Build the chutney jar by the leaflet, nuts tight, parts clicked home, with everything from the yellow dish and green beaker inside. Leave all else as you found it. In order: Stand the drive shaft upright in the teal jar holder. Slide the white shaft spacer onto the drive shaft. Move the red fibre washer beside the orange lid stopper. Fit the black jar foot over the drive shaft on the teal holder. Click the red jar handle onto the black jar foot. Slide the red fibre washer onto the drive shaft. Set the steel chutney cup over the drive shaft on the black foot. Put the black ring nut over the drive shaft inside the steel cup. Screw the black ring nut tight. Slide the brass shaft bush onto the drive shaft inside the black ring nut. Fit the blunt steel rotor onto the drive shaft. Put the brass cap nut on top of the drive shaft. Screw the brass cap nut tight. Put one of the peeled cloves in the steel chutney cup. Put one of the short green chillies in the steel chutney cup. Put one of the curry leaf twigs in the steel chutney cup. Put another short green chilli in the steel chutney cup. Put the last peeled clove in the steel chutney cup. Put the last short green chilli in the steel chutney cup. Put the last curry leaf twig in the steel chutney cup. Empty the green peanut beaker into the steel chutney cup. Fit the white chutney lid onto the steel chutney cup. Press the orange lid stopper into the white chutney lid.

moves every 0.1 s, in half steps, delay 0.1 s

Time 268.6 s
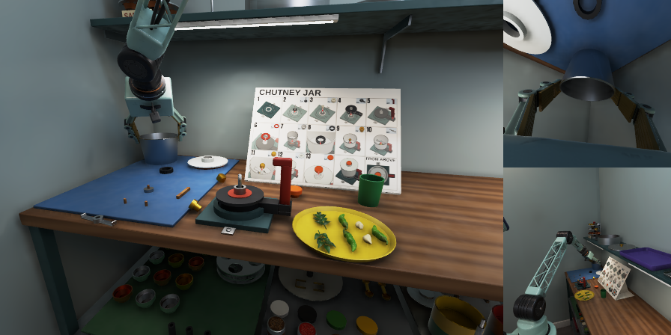C518 R419542468480569569404500472129e508430332

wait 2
R501492497
R504482494
R516468480498506501500
R529462462496512500500
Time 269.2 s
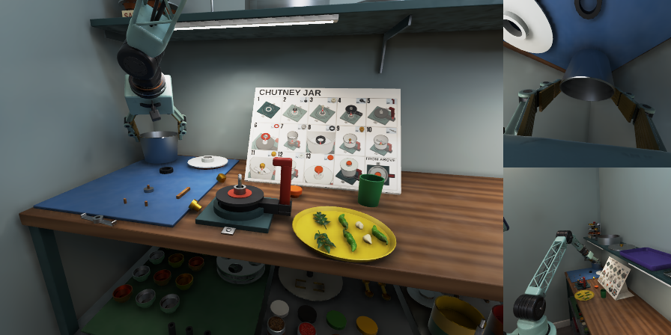C518 R420540467480569570404500473129e509429331

R548466439496520500500
R563474423493526499500
R569478417492528497500
R572478413491530495500
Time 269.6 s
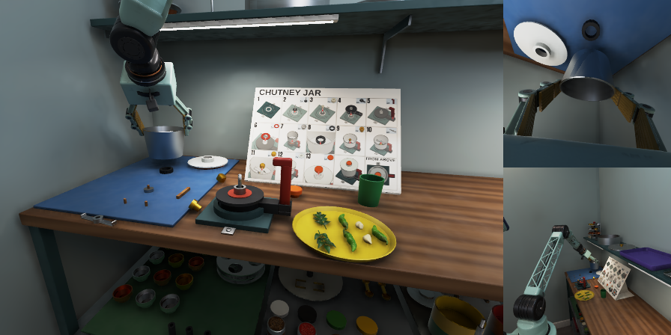C518 R431533453489570570401498487129e512416323

R571478411491530495500
R571478411490532496500
R571480411490532496500
R570480414493532494500
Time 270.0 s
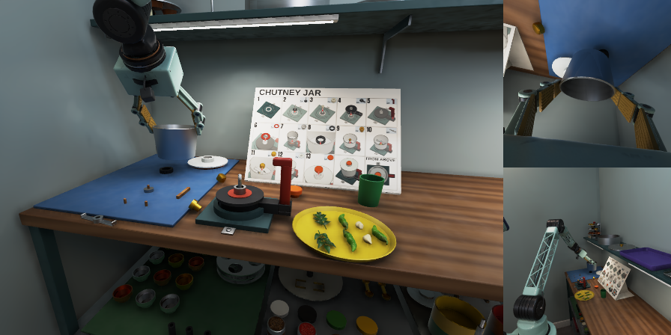C518 R447528432505574567400498510129e516401309

R572480413496532495500
R569480412496530495500
R569478412498530494500
R570478414498532494500
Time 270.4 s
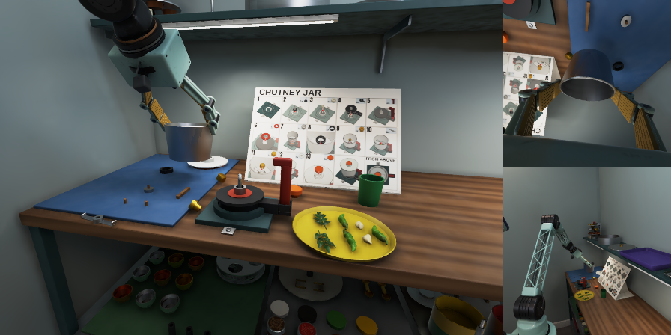C518 R460524415517574565404499527129e519393301

R572478413500532494500
R572478413500532496500
R569478412502532495500
R569478412501532493500
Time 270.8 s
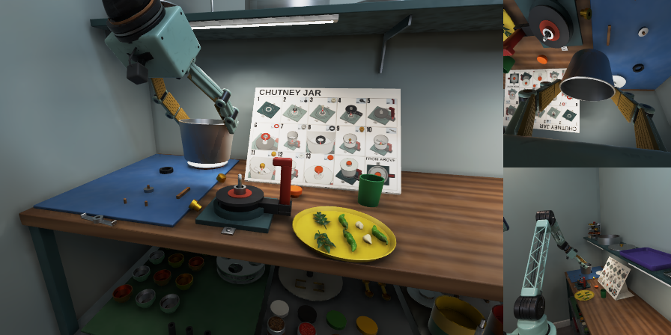C518 R475519396531573561412499547129e523385291

R569480412501532493500
R568482415501532493500
R556496431501526493500
R539514449500520496500
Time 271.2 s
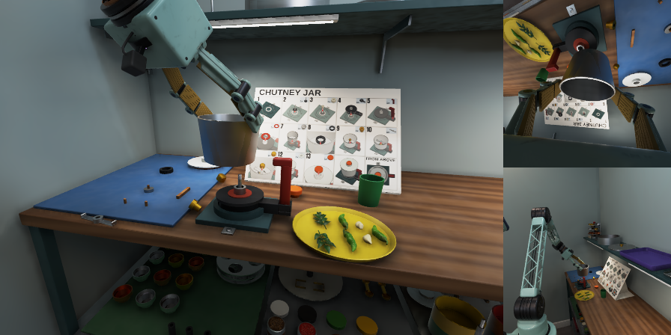C518 R490515378545570556423499563129e526379282

R521536474498514496500
R508548492
R500550500
R500536500
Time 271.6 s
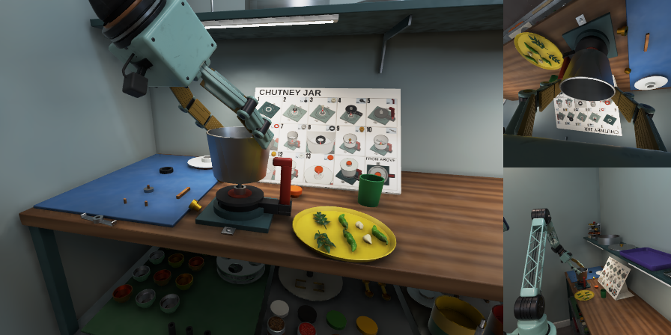C518 R494523373550569552428501569129e523382282

R501522497
R502514499
hold
hold
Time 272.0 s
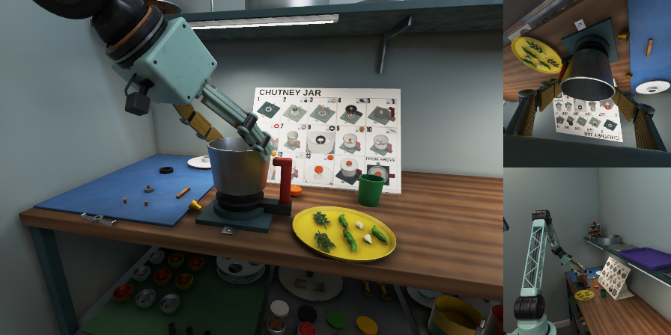C518 R494528373550569552428501569129e520384284

hold
hold
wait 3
R497504499
R497508499501500497500
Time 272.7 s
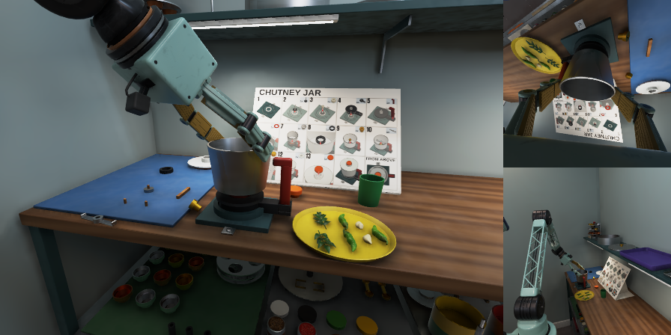C518 R494528373550569552428501569129e520384284

R498508501
R500508500
hold
hold
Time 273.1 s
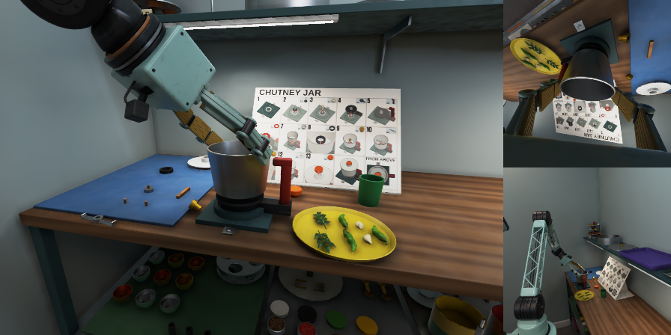C518 R493530373551569552428501569129e518386285

hold
hold
R500506500
R500512500
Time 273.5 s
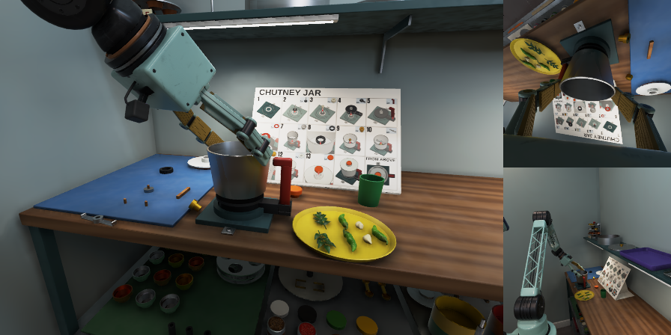C518 R493530373551569552428501569129e518386285

R500514500
R500508500
R499504498
hold
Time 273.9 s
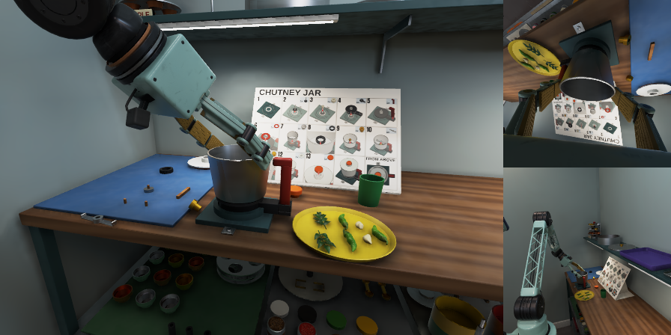C518 R493532373551568552428501569129e517387286

hold
R500504500498500501511
hold
hold
hold
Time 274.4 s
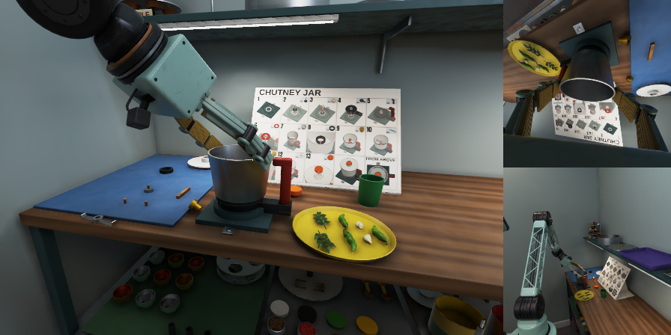C518 R493533373551569552428501569140e517387286

hold
hold
R500488500
R498472501
R498448501
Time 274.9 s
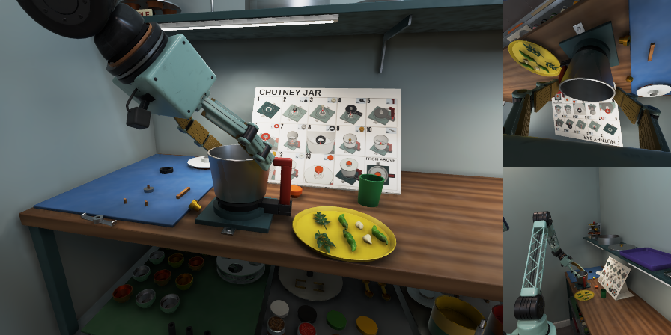C518 R493531373551569552428501569141e519385285

R493436503500498500460
R467448518494494502460
R435472536491490504460
R415492551486488504460
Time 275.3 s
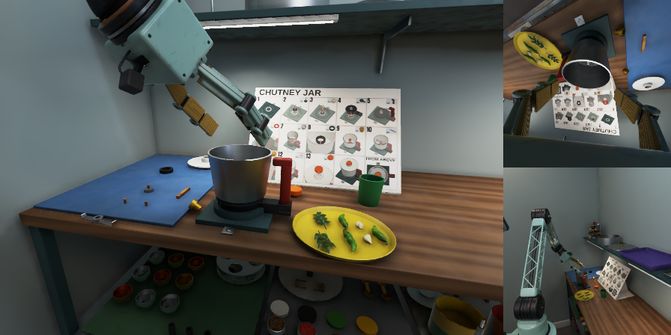C518 R490520374548570552426501567137e523382283

R408500554487484505460
R407508559488482507460
R411516561489482509460
R418524567489482511473
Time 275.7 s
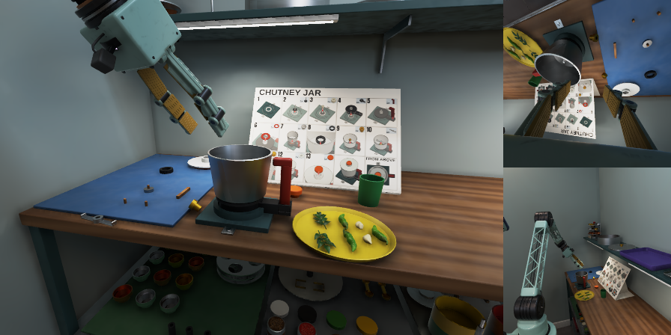C518 R469519387540578547419506558073e516391292

R424532571489480511500
R432540576491478510500
R438548580492478512500
R444554582492480512500
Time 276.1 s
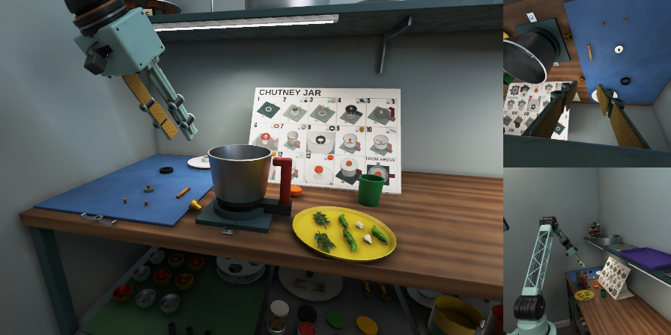C518 R455525401532584544413507549053e511399300

R446556583492480512500
R445558586492478512500
R448556583493478514500
R450554577495480513500
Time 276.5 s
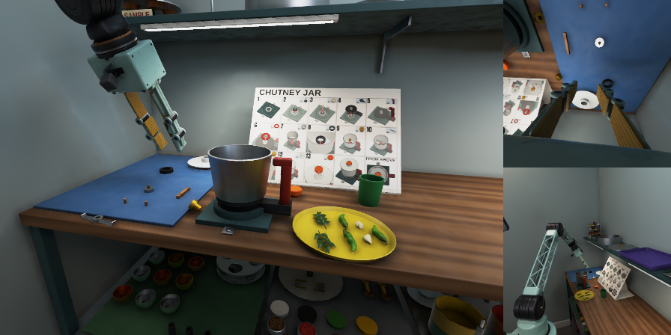C518 R442538420520590539406505535053e506417317

R456550571494484511500
R469544554497488508500
R481540538499492507500
R491528521502494506500
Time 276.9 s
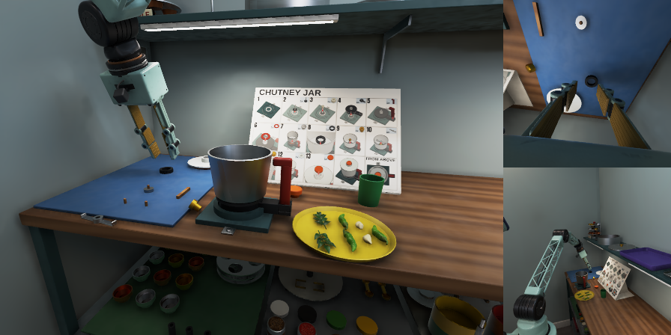C518 R434546433512593535404503526053e504428325

R499520513
hold
hold
R500502500
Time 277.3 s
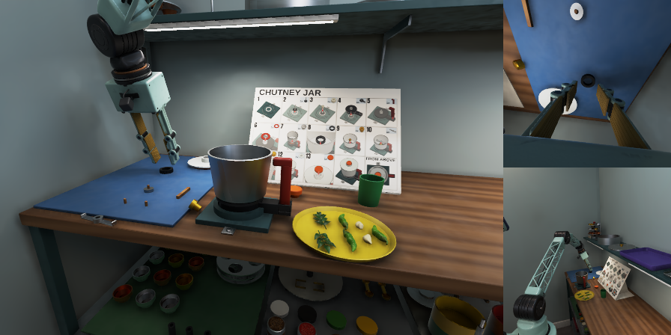C518 R433550436510593536403501524053e504430328

hold
hold
hold
R499508503
R500516504
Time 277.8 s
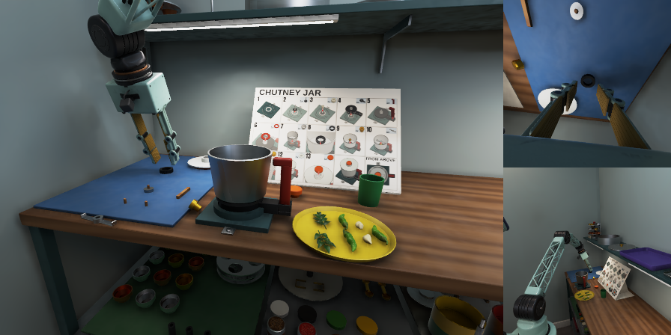C518 R433551436509593537403500524053e504430328

R501526508
R502526510
R501522508
R500514504
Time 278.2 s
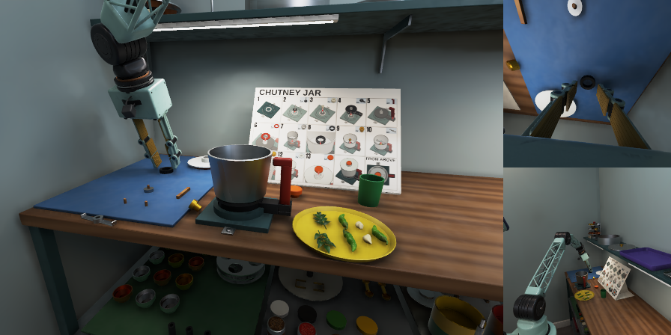C518 R433555437509593536403500524053e503433329

R501504502501500502500
R500502500
hold
hold
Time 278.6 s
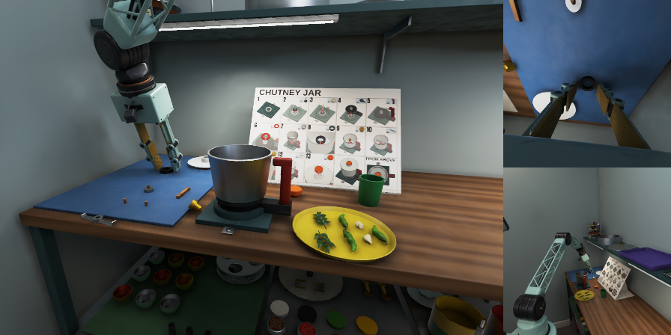C518 R434557438509593537403500524053e503434330

hold
R500500500500500500478
hold
hold
hold
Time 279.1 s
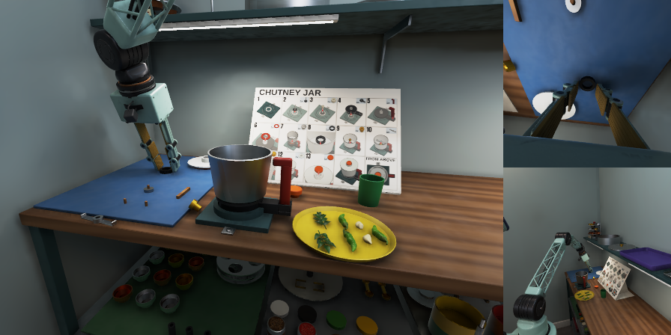C518 R434557438509593537403500524040e503434330

hold
hold
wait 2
R502490499
R502482495500498500500
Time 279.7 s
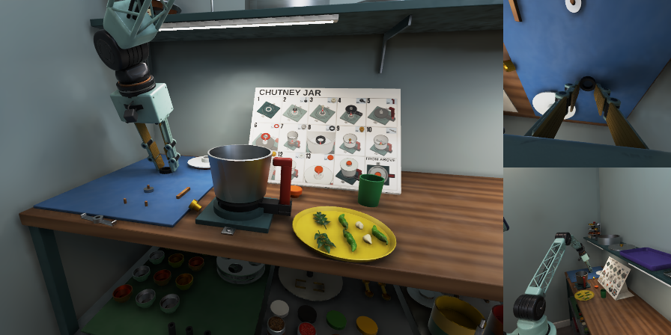C518 R434557438509593537403500524039e503434330

R510472476500494500500
R521472457500490500500
R535474429500486500500
R544482410497482499500
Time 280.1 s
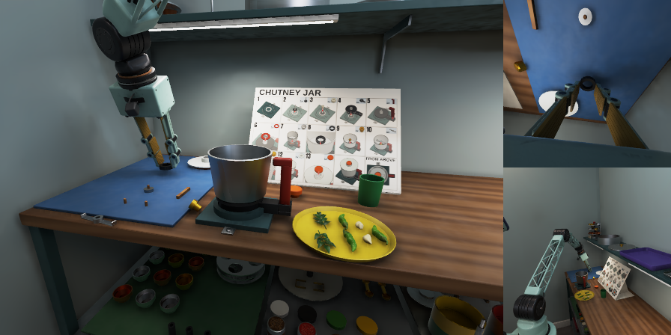C518 R437551431506592539402499518039e506425326

R548488402497480499500
R548492404495480498500
R540502420494484496500
R530512442494490496500
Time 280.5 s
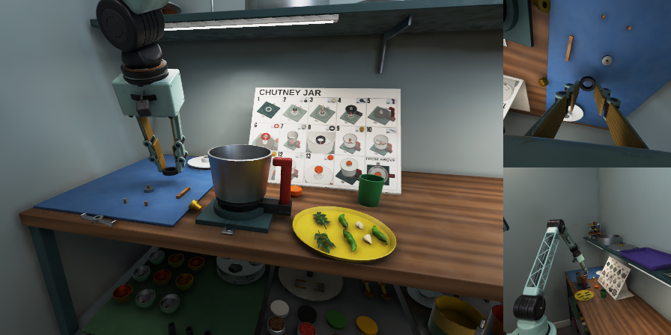C518 R446549410499591540400498502039e516404313

R518524464494494496500
R508526484
R502524495
R502516499
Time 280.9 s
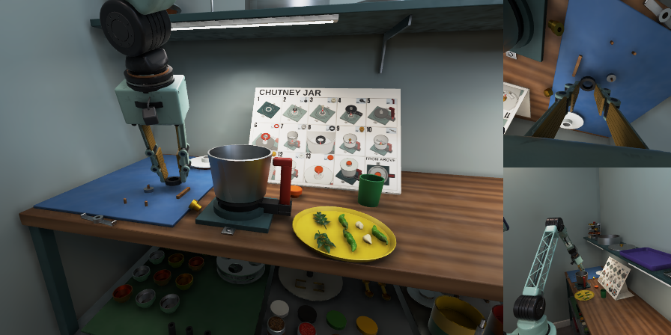C518 R450554404499592538400500498039e518400309

hold
hold
R500500500
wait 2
R500504500
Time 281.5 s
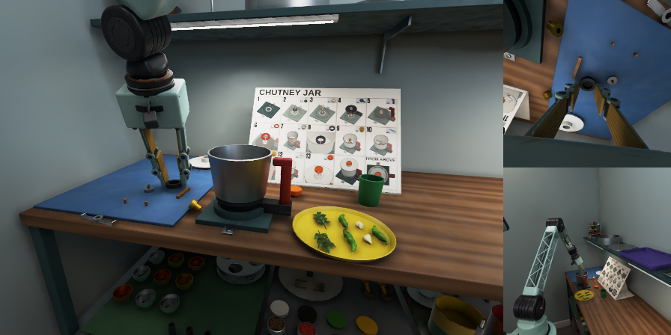C518 R450555404499593538400500498039e517401310

R500510500
R500512500
R500508500
hold
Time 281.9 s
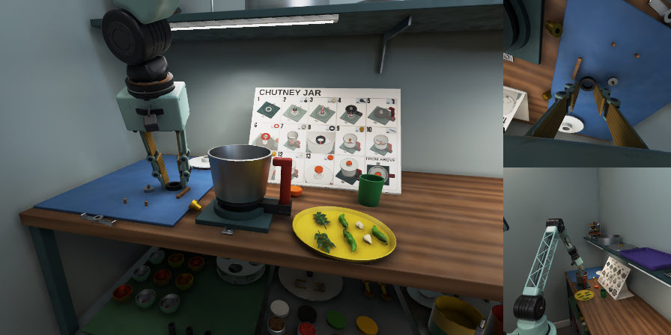C518 R450557404499593538400500498039e516402310

hold
R500502500500500500514
hold
hold
hold
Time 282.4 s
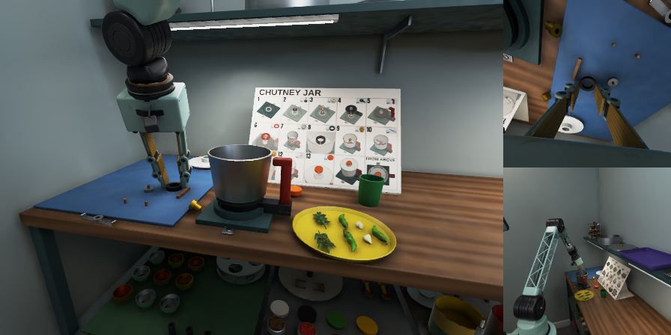C518 R450557403499593538400500498043e516402311

hold
hold
hold
hold
R500500500497498499500
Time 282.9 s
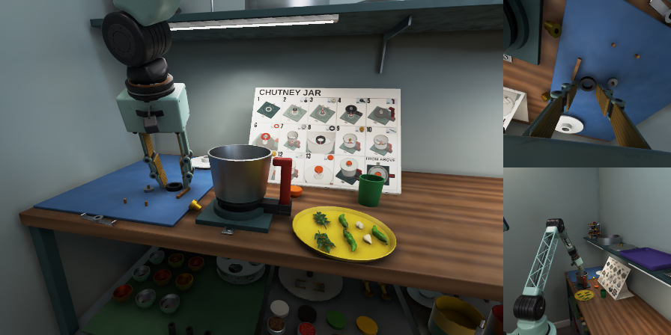C518 R450557403499592538400500498053e516402311

R500498500493496499500
R502498499487492499500
R502498499481488497500
R499500498479486496500
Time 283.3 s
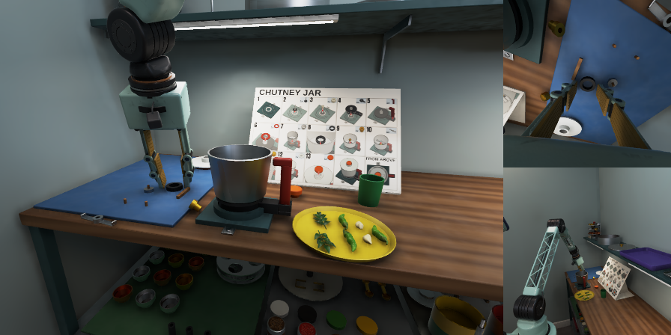C518 R450557403498595532400500494054e517403312

R499502498477484497500
R500502500477484497500
R500502500478484499500
R499502498480486498500
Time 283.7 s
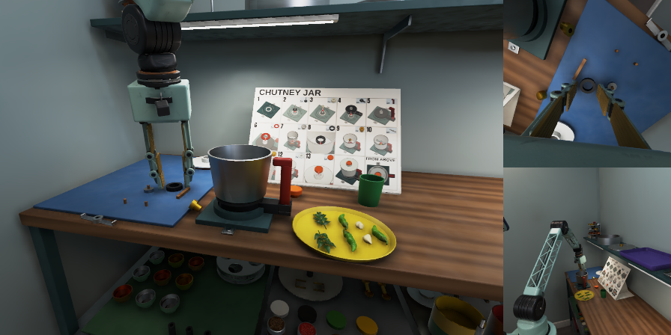C518 R450557403499599514402502480054e518408320

R499502498482488499500
R499502498485492500500
R502504499488494498500
R500504500493496499500
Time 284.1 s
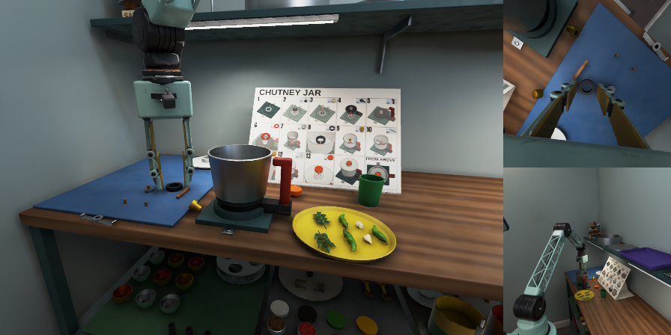C518 R450557403499600503403500474054e518412324

hold
R502502499498498501500
hold
R500500500500500500500
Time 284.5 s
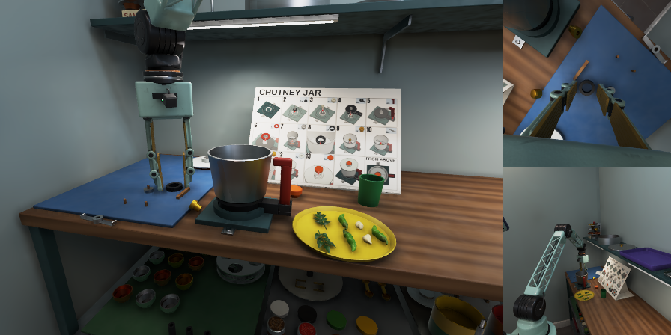C518 R450558403500600500404500471054e518414326

hold
R500500500
hold
hold
R500500500500496500500
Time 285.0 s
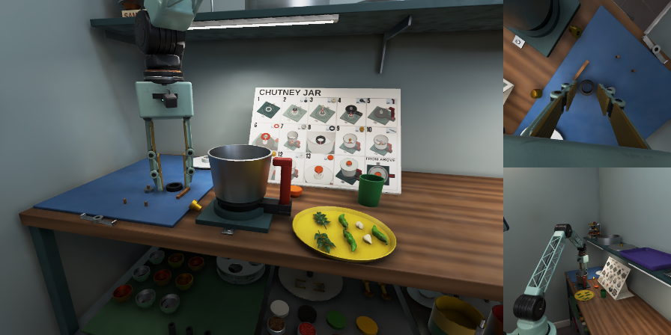C518 R450558403500600500404500472054e518414326

R500500500500492500500
R499502498500484500500
R499502498500476500500
R502502499500474500500
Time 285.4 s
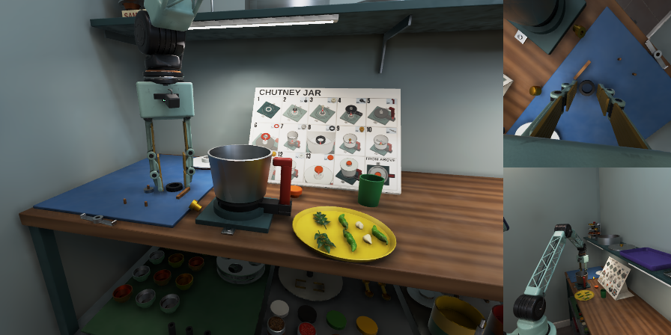C518 R450558403500600500408500461054e518414326

R502502499500476500500
R500500500500484500500
R499500498500490500500
R500500500
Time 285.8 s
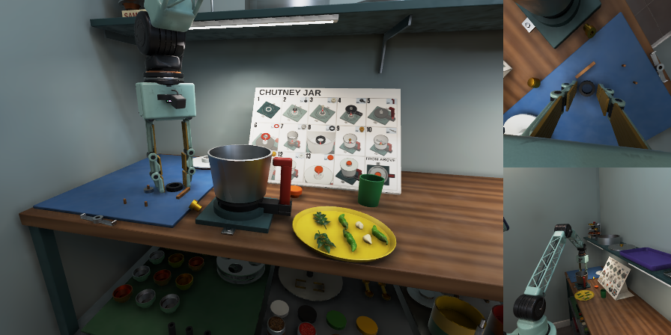C518 R450558402500600500414500449054e518414326

hold
hold
R500500500500500500478
hold
hold
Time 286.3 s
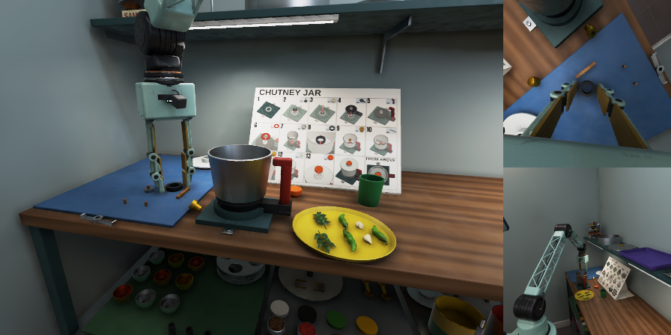C518 R450558403500600500415500448054e518414326

hold
hold
hold
hold
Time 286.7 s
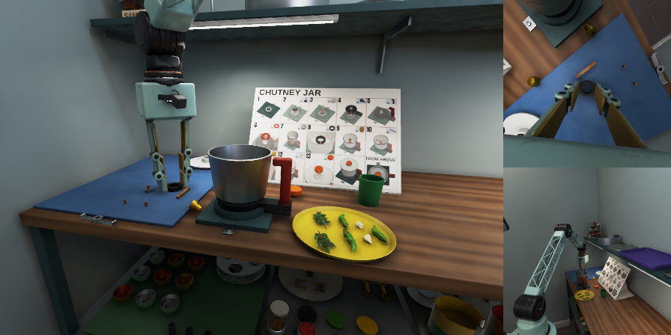C518 R450558402500600500415500448039e518414326

hold
R501490497
R503478497
R510458487500502500500
R520444474500506500500
R532430456500508500500
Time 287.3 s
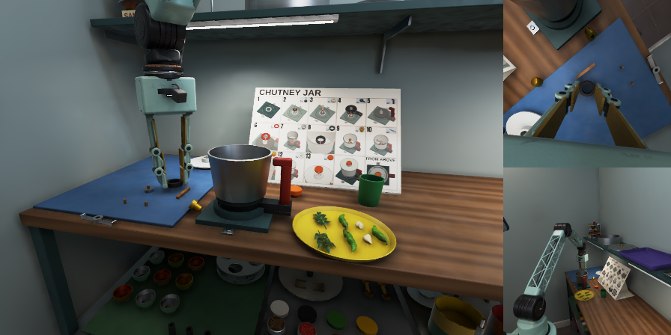C518 R451554401500600500414500449039e519411324

R539424444499510498500
R545422438497510499500
R548424439497510497500
R551428441497512497500
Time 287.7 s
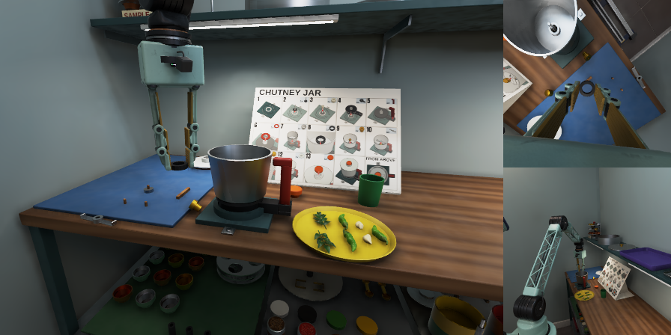C518 R459538390498600502411499455039e529394313

R553432445496512495500
R565446453494512496500
R576462464495512498500
R590482477497510497500
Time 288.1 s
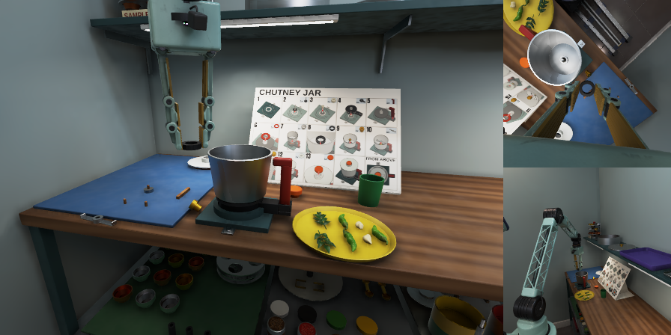C518 R470524378499600502407500463039e540380301

R594496486497510497500
R582516494497508497500
R561532496498506496500
R536550498
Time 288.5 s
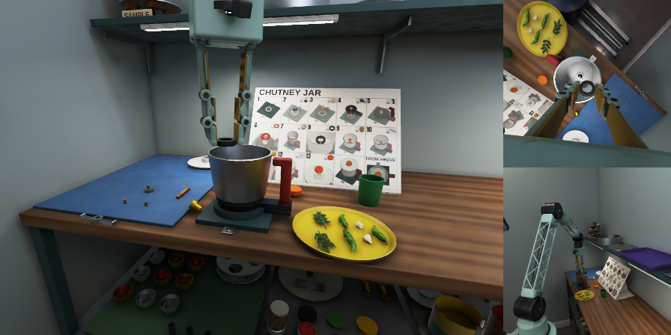C518 R491523374498600501405498470039e553373296

R515562500500502496500
R504564500
R501558502
R500546500
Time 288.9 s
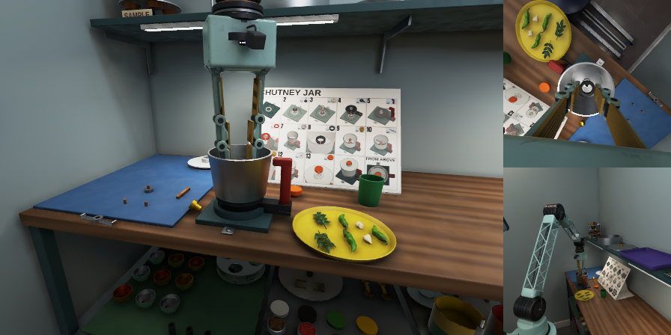C518 R494535374500600500404500471039e550376301

R500538500
R500522500
R500514500
hold
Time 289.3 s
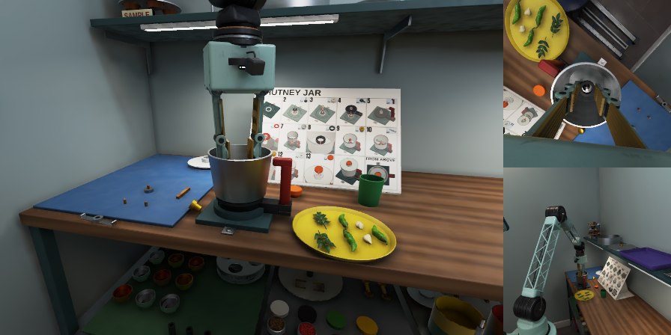C518 R494543374500600501404500471039e547379304

R500502500
hold
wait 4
R502504499
R502508499
